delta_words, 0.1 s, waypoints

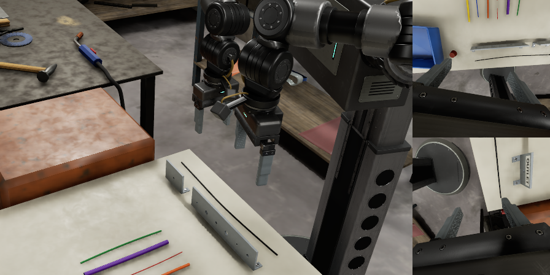R 77 750 1183, 0 100 0, -83 0 -55, 77. L 135 613 845, 0 100 0, -29 0 96, 110. Camera 1747, 4 56 83, 100 -8 0

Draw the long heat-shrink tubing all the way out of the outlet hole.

done
